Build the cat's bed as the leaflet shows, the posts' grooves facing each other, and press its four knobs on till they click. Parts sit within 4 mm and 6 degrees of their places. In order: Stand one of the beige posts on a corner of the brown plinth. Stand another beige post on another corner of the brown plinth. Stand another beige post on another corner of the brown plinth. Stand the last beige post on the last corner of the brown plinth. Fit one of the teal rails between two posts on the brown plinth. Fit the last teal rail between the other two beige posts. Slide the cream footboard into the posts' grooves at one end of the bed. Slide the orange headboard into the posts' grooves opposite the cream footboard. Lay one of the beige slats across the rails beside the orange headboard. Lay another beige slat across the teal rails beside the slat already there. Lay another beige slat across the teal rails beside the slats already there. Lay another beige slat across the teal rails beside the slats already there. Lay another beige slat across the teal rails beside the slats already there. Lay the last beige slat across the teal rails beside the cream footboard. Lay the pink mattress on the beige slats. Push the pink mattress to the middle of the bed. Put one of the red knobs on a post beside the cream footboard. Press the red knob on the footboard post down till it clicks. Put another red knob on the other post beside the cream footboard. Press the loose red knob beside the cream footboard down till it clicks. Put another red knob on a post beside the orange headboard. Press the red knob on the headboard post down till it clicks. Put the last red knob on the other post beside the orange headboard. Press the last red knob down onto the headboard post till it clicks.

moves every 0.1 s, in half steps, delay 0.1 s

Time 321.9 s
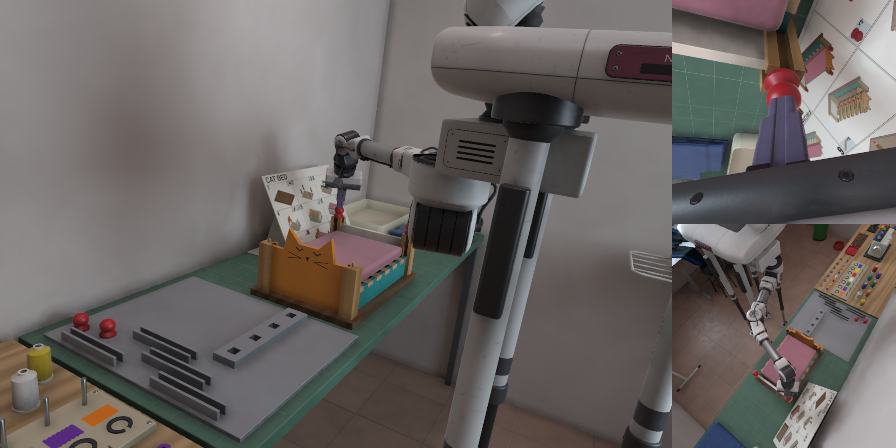C516 R512594634500592539400500499000e565545539

hold
R501538502
hold
hold
R499512503
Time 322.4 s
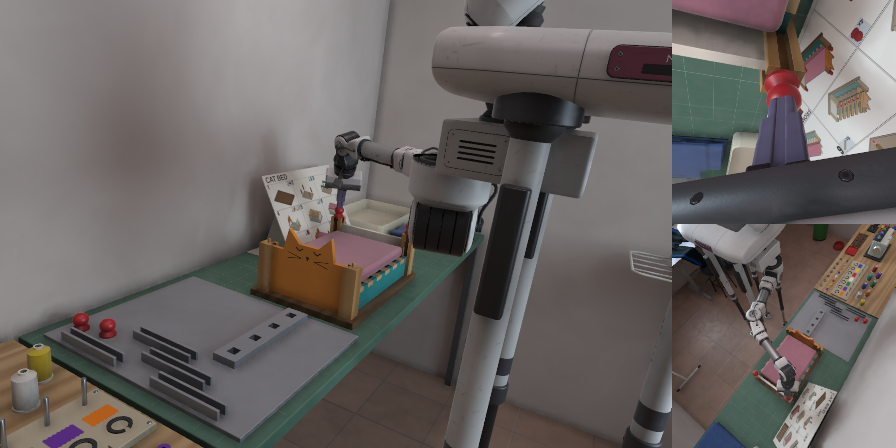C516 R512594634499592540400500499000e565545539

R498484501
R493448494
R484418477497500499540
R460426447496500500540
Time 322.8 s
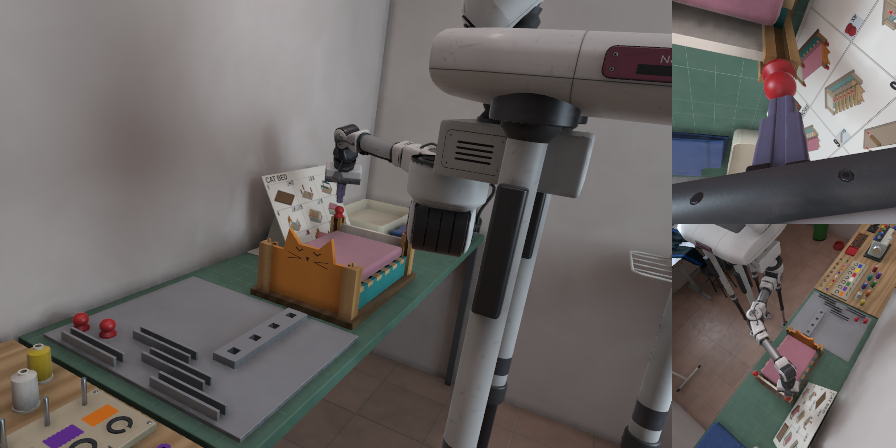C516 R510584632500593538400501499000e564540538

R439452424494500501540
R429480409492500501540e507488497
R423498400491500499540
R421512397491500499539
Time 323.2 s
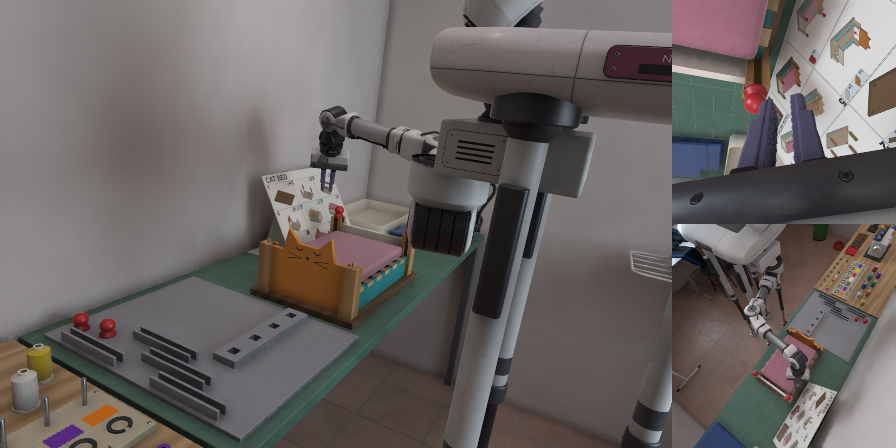C516 R495578613500594533400500499028e565536537

R421520397491500499500
R422524398492500501500
R422524398492500501500
R424524398491500499500
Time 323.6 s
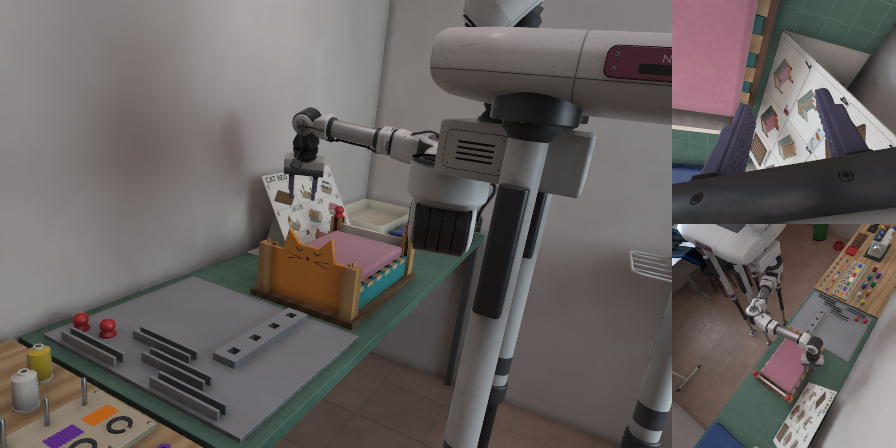C516 R479583591500596528400500499052e561536538

R422524398491500499500
R422522398494500501500
R424522398494500501500
R424522398491498499500
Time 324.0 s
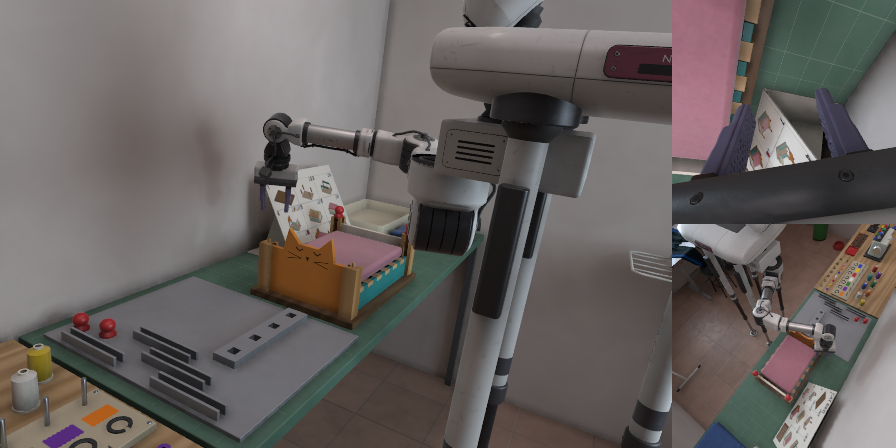C516 R462588569500597523400500499052e551536539

R423522400491498499500e435516500
R423524400492500501500e429520497
R423524400492500501500
R422522398492500501500
